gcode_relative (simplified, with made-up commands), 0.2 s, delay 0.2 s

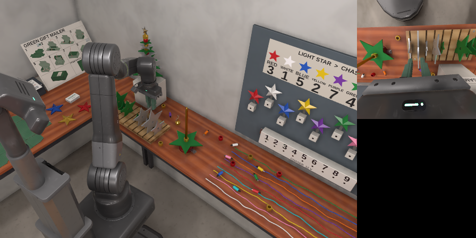R 501 119 178, -1 -3 -100, 9 100 -3, 20. Base. Camera -365 -581 1112, 62 39 -68, 53 -85 0

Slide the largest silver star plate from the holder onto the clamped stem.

G91 G1 X0.0 Y0.4 Z-2.8
